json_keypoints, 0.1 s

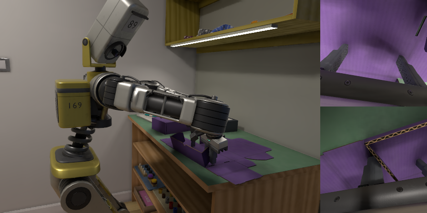R 442 -227 26, 19 18 -97, -2 98 18, 0. L 501 -57 15, 1 0 -100, 0 100 0, 100. Base. Camera -158 -912 400, 45 88 -17, 89 -45 2
{"right": {"points": [419.7, -248.4, 141.9, 442.6, -237.0, 24.2, 442.2, -217.3, 27.7]}, "left": {"points": [500.5, -56.9, 134.8, 501.5, 3.0, 14.8, 501.1, -116.9, 14.8]}, "base": [0.0, 0.0, 0.000]}

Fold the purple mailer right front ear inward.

{"right": {"points": [422.1, -224.0, 141.4, 434.9, -213.3, 22.1, 434.4, -193.3, 25.6]}, "left": {"points": [500.0, -55.5, 122.9, 500.7, 4.5, 2.9, 499.7, -115.6, 2.9]}}
